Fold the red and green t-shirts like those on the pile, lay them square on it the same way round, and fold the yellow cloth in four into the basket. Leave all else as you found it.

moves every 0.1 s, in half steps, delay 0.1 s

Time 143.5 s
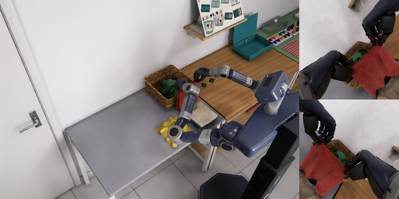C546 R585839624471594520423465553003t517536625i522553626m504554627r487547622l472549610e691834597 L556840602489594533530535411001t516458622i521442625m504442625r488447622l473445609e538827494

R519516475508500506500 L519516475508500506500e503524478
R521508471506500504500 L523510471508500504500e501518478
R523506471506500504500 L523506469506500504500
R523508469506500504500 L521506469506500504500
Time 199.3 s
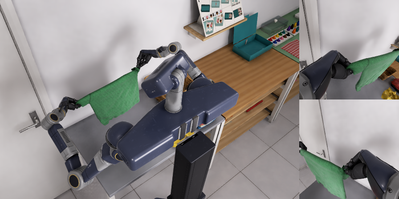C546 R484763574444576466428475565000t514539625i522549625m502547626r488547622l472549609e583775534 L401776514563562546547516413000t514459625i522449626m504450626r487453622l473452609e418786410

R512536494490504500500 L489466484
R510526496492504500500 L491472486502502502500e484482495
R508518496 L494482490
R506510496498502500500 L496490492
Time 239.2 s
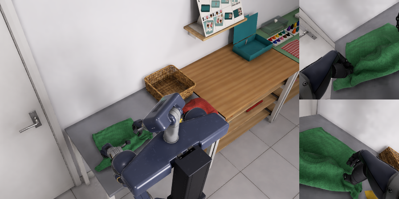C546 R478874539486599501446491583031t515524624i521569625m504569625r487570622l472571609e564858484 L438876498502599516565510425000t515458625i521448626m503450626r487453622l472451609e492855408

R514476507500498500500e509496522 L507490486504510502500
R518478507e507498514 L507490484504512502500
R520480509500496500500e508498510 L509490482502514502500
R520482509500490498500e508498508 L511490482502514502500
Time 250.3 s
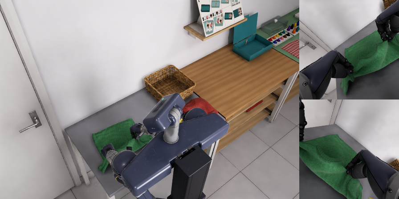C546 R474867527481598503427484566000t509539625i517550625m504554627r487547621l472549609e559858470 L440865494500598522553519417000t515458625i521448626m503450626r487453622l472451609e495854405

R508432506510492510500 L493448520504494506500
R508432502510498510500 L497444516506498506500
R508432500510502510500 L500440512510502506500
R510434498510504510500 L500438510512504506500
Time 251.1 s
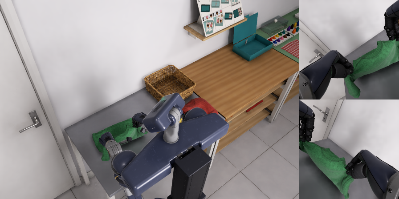C546 R476843528468594516432466565000t509539625i517550625m504554627r487547621l472549609e563858483 L439843499493594534547533418000t515458625i521448626m503450626r487453622l472451609e477858410

R502490498
hold
hold
hold
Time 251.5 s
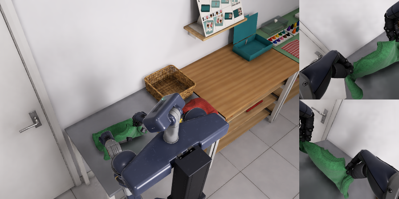C546 R476842528468593516433466566000t509539625i517550625m504554627r487547621l472549609e563858484 L439842499492593535547534419000t515458625i521448626m503450626r487453622l472451609e477858410

L500498498
hold
hold
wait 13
Re494500488
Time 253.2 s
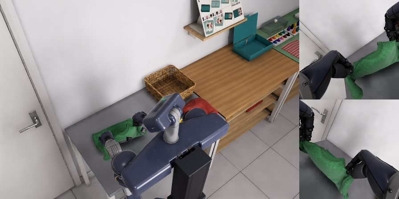C546 R476842528468593516433466566000t509539625i517550625m504554627r487547621l472549609e563858484 L439842499493593535547534419000t515458625i521448626m503450626r487453622l472451609e477858410

hold
Re493502484
hold
R502498496 L502500496
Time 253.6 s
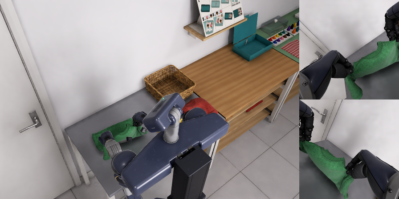C546 R476842528468593516433466566000t509539625i517550625m504554627r487547621l472549609e561858481 L439842499493593535547534419000t515458625i521448626m503450626r487453622l472451609e477858410

R506498492502500502500 L506500492500502502500
R511500482 L511500484502502502500
R515502469504500502500e496494406 L517500471504500502500
R520504461506500506500e499482370 L522504461506500504500
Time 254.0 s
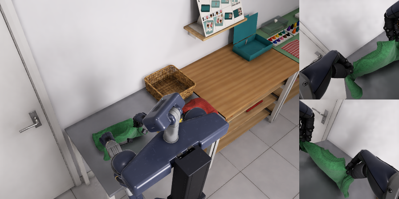C546 R478843524466592518433463565000t509539625i517550625m504554627r487547621l472549609e560858469 L441843495491593537546536419000t515458625i521448626m503450626r487453622l472451609e486856407

R526512453506500506500e510460342 L526510455508500504500
R530518453506500506500e524440347 L528516453508500504500
R528526457508500506500 L528526457508500506500e595426420
R523536463506500506500 L523536463508500506500e560426404
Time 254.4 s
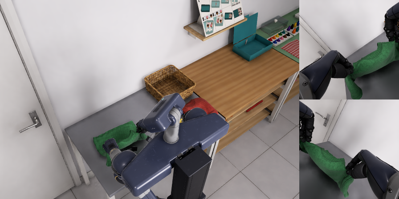C546 R483846516462590522435458563000t509539625i517550625m504554627r487547621l472549609e566846437 L446846487488590541545542421000t515458625i521448626m503450626r487453622l472451609e510844394

R521542467506502506500 L519544467508500504500e532430407
R519546471506502504500 L519546469506500504500
R521548471506500504500 L519546471506500504500
R523546473506500506500 L521546473506500504500
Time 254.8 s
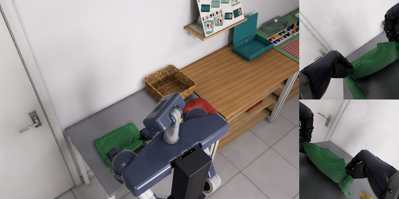C546 R488856509459588526437453561000t509539625i517550625m504554627r487547621l472549609e579832425 L450856480486588546543547423000t515458625i521448626m503450626r487453622l472451609e514830375

R525546475504500506500 L525546475506500504500
R525544479504500504500 L525544477506498502500
R525538485504500504500 L523540483506498502500
R520532489504500502500 L519532487504500502500
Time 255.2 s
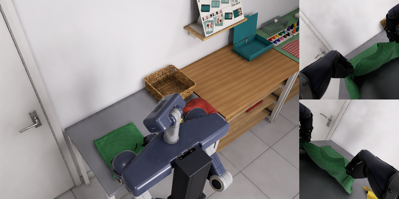C546 R493865504455585528439448560000t509539625i517550625m504554627r487547621l472549609e590825425 L455865475484585550542552426000t515458625i521448626m503450626r487453622l472451609e509821363

R514522493 L514522493502500502500
R508512496502500500500 L508512496
R502506498
hold
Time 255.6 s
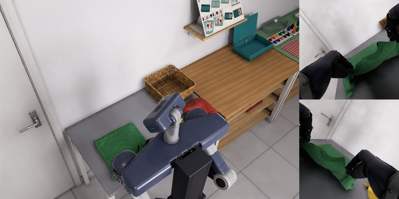C546 R495869503455584530439447559000t509539625i517550625m504554627r487547621l472549609e593823426 L457868474483584551542553426000t515458625i521448626m503450626r487453622l472451609e507819360

L500500500
hold
hold
hold
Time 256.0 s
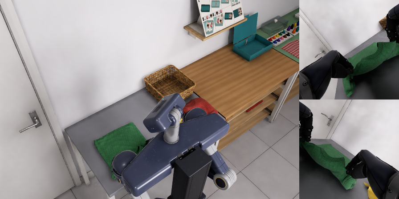C546 R495869503455584530439447559000t509539625i517550625m504554627r487547621l472549609e593823425 L457868474483584551542553426000t515458625i521448626m503450626r487453622l472451609e507819360

R500500502 L500500504
R500500504 L500502504
hold
hold
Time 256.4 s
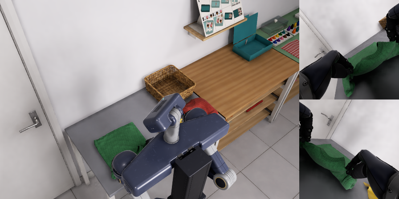C546 R495869503455584530439447559000t509539625i517550625m504554627r487547621l472549609e593824426 L457869474483585551542553426000t515458625i521448626m503450626r487453622l472451609e507820361

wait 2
R500504498 L502500502500502500500
R502508496 L504500506500504500500
R504514492498496500500 L506504510498508498500
R506520490496494500500 L507506514496512498500
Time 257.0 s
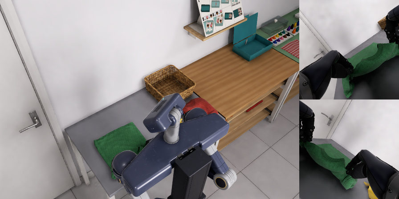C546 R495870502455584529438447558000t509539625i517550625m504554627r487547621l472549609e594824427 L458869475485585551540552424000t515458625i521448626m503450626r487453622l472451609e505821361

R506528488496494498500 L507510518494514498500
R507532486496494496500 L507514522492516496500
R509530484496492496500 L507520522492514496500
R509530486496492496500 L507524522492512496500
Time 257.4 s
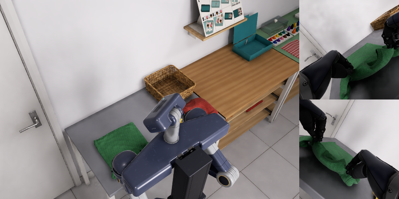C546 R497877499455586524434450557000t509539625i517550625m504554627r487547621l472549609e599824431 L460872480493588548532547418000t514458625i521448626m503450626r487453622l472451609e500828363

R506528488496492496500t508526490 L507528522490510496500
R506524490496492496500 L505530522490508498500
R504518492496494496500 L501528518492504498500
R502514494498496496500 L499524514492502498500
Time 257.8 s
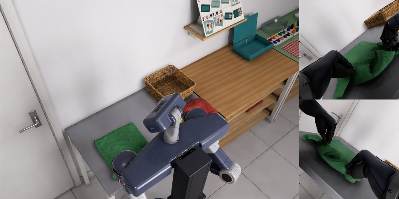C546 R498882497457588519430454554000t509539625i517550625m504554627r487547621l472549609e602826436 L461879484497591542528541413000t514458625i521448626m503450626r487453622l472451609e499835369

R502510494498496496500 L502518508
R502506496 L500510504498502500500
L500504502
hold
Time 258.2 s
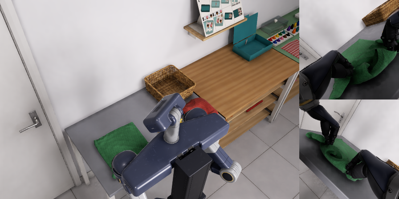C546 R499884496458589517428456553000t509539625i517550625m504554627r487547621l472549609e603826437 L461881485498592539527538412000t514458625i521448626m503450626r487453622l472451609e498837371

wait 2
Rt508525490 Lt503476490m502506497
R500500500500500498500t507516494i503493497m500497497r500506501l499505501 Lt502486494i499507497m501500498r500494501l499494501
R500498500498500498500t506497498i503507500m500509499r499514501l499513501 L500500500498500498500t501505499i500491501m501489500r500487501l498485501
R500498500498500498500t506484499i502519500m500514499r499521501l500522500 Lt500518500i500483500m500482500r499479500l500479501
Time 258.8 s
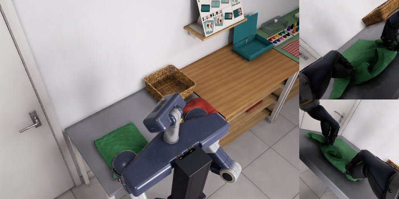C546 R499884496459589517428456554000t510539625i520551625m504555626r487550622l471552610e603826436 L461881485498592539528538412000t515458625i521447626m504448625r487449622l472447610e499837372

R500498500498500498500t505482500i501520500m501513499r501515500l501518499 L500498500498500500500t501521500i499483500m501484500r501484500l501485500
R500496500498500496500t502485501i501515500m500510500r501509499l501509499 L500498498498500500500t500515500i500488499m500489500r501492499
R500496500498500496500t500495500i500505500r501506499l501504499 L500498498i500496499m500496500r501495499l501495499
R500498500498500496500i500501500r500504500 L500498500498500498500t500501500
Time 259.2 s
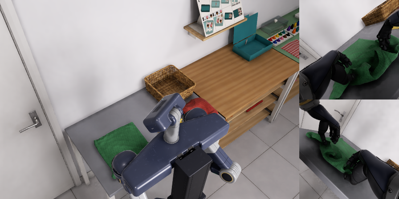C546 R499883496461591516427459554034t516522624i521571625m504570625r488569622l472572609e602826436 L461881485499593538528537411033t515477624i521429626m504429625r488432622l472429610e499838372

R498498500 L500498500496500498500
R500498500498500498500 L500498500
R500498500498500496500 L500498500498498500500
R500498500498500496500
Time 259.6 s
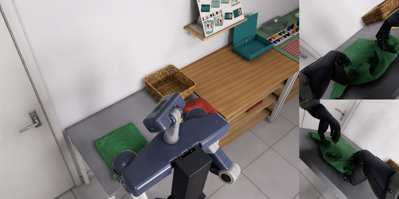C546 R499883496463592515426461555035t515522624i521572625m504571625r488572622l472574609e601826435 L461881485500593536528535411034t515478625i521429626m504429625r488428621l472426609e501838373

hold
R500498500
hold
hold
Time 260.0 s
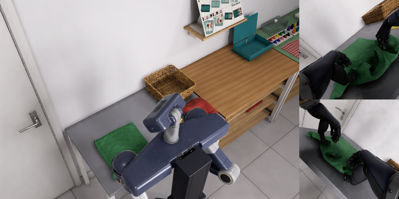C546 R499882496464592514425462555035t515522624i521572625m504571625r488572622l472574609e601826435 L461881485500593536529534411034t515478625i521429626m504429625r488428621l472426609e501838374

hold
R500492500498500500500 L500492498498500498500e510500506
R500482502496500498500 L498482498496500498500
R504466504494502496500 L494466496494500496500
R506452510490502496500 L488452494492498492500
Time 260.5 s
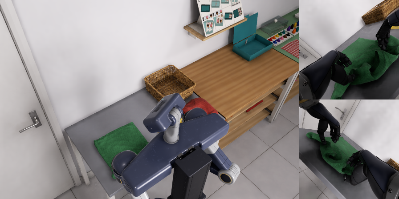C546 R499878496465593512425465556035t515522624i521572625m504571625r488572622l472574609e600826434 L461877484501594533530531410034t515478625i521429626m504429625r488428621l472426609e503838375

R509444520486504493500 L479446483490494490500
R513442531486508491500 L469448473488494490500
R520450543486510491500 L461456462488492492500
R526460551488508492500 L456464456490492494500
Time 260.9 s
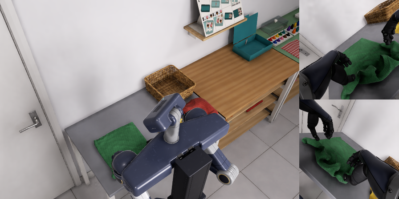C546 R502868501470595505426474562035t515522624i521572625m504571625r488572622l472574609e597831435 L456867480506596527535523409034t515478625i521429626m504429625r488428621l472426609e503841380

R528470555488508492500 L454472454492492494500
R530478557490510492500 L454478452492490494500
R528484555494508494500 L456488454492490496500
R524490547496506496500 L462494460494492498500
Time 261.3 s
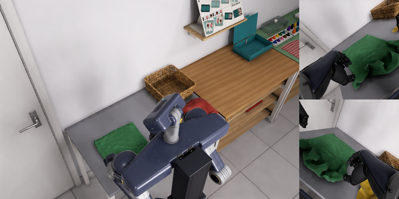C546 R508862513476597499430483569035t515522624i521572625m504571625r488572622l472574609e589842443 L446861469509597522543516411034t515478625i521429626m504429625r488428621l472426609e503844386

R519496533496506496500 L473496473
R511498520 L485498483498498500500
R506500510 L492500490
hold
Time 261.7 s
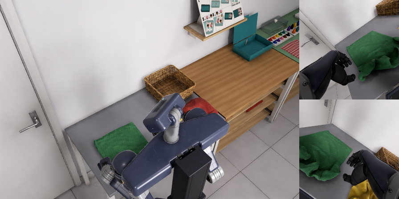C546 R512861519478597498431486571035t515522624i521572625m504571625r488572622l472574609e584846446 L441861464509598520545514412034t515478625i521429626m504429625r488428621l472426609e502846388

hold
hold
hold
R498500500500498498500t500496500i500504500m500505500r500505500l500505500 L502502500500498500500t500503500i500496500m500496500r500496500l500497500
R496500500500492498500t500494500i500506500m500506500r500506500l500506500 L502504500t500505500i500495500m500495500r500495500l500495500
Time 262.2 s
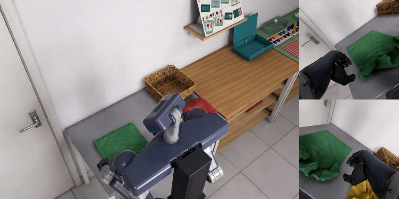C546 R512861520478598498431486571035t515522624i521572625m504572625r488572622l472574609e584846447 L441861464509598520546514412034t515478625i521429626m504429625r488428621l472426609e503846388

R492502502502484498500r500505500l500505500 L502508500498494500500
R490504504502478496500 L502512502498492500500
R486504505502472496500 L504514502498490500500
R486506505502468496500 L504516500498490502500
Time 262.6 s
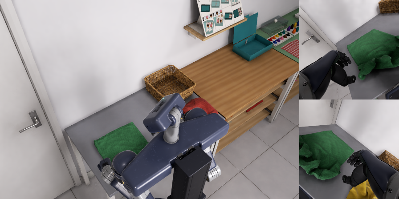C546 R510862520481598496422487561046t515516624i521577625m504577625r487578622l472580609e580850453 L441863464508598519550513414043t515482625i521424626m504424625r488423621l472421609e504844386

R484508503504468496500 L504516500496490502500
R484508503504468496500 L504516502496490500500
R486510503502466496500 L504516502498488500500
R486512503502466494500 L504516502498488502500
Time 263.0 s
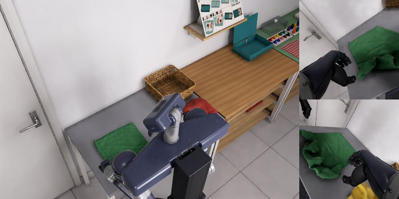C546 R507864521485599494409489540046t515516624i521577625m504577625r487578622l472580609e573855461 L442867464506598517556511418044t515483625i521424626m504424625r488423621l472421609e507841384

R486512503504468494500 L504516500496490502500
R484514503504468496500 L504516502496490500500
R486516501502466496500 L504518502496490500500
R486516501502466496500 L504518500496490502500
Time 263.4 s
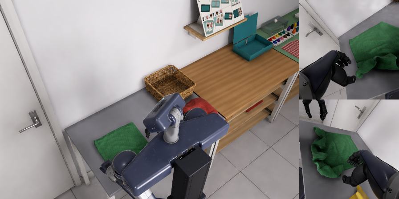C546 R503867522490599494402491515046t515516624i521577625m504577625r487578622l472580609e565857468 L443870465505599515563509423044t515483625i521424626m504424625r488423621l472421609e509839384

R486514501502468496500 L504518500496490500500
R486514501504468496500 L504516502498490500500
R488516502504468496500 L504516502498490500500
R488516500504466496500 L504516500496492500500
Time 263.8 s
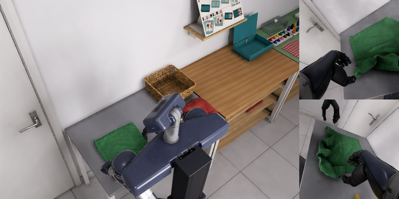C546 R500870523495600494401494490046t515516624i521577625m504577625r487578622l472580609e558858474 L443874465503599513569507428044t515483625i521424626m504424625r488423621l472421609e512838384

R488516500504466496500 L504514500496492500500
R488516500506468496500 L504510502496490500500
R490518500506468498500 L504512502496490500500
R490522498506468498500 L502514500496492500500
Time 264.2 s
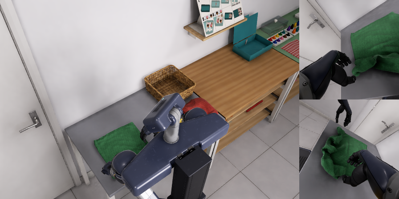C546 R498874523499600497406498465046t515516624i521577625m504577625r487578622l472580609e552858478 L444877466503599510574505433044t515483625i521424626m504424625r488423621l472421609e514838386

R492530498504476498500 L502522500496494500500
R496540498502482498500 L502530500
R498540498502490500500 L502534498500498500500
R500536498 L502530498
